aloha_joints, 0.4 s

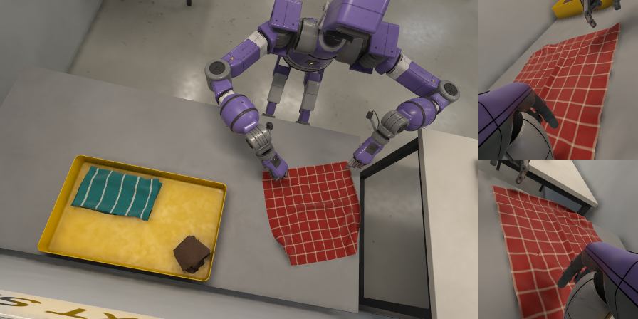R joints 116 43 -77 87 97 -63 -24, 595 -106 864, 0 0 -100, 43 90 0, 39, tips 15 9 124, 15 84 125, 6 43 74, -10 40 66. L joints 108 73 -70 129 70 -64 32, 479 207 866, 0 0 -100, -90 44 0, 39, tips 15 -9 125, 15 -84 125, 7 -44 75, -10 -40 66. Torso joints 290. Base. Camera 985 -297 1882, -37 5 -93, -17 98 12
[1.881, 1.275, -1.216, 2.247, 1.222, -1.118, 0.557, 0.41, 0.015, -0.009, 0.125, 0.015, -0.084, 0.125, 0.007, -0.044, 0.075, -0.010, -0.040, 0.066, 2.030, 0.744, -1.338, 1.521, 1.700, -1.093, -0.411, 0.41, 0.015, 0.009, 0.124, 0.015, 0.084, 0.125, 0.006, 0.043, 0.074, -0.010, 0.040, 0.066, 0.290, 0.000, 0.000, 0.000]

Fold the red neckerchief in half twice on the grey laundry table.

[1.787, 1.200, -1.270, 2.171, 1.084, -1.047, 0.575, 0.41, 0.015, -0.009, 0.125, 0.015, -0.084, 0.125, 0.007, -0.044, 0.075, -0.010, -0.040, 0.065, 1.980, 0.696, -1.401, 1.469, 1.658, -1.005, -0.420, 0.41, 0.015, 0.010, 0.124, 0.015, 0.084, 0.125, 0.006, 0.043, 0.074, -0.010, 0.039, 0.066, 0.290, 0.000, 0.000, 0.000]
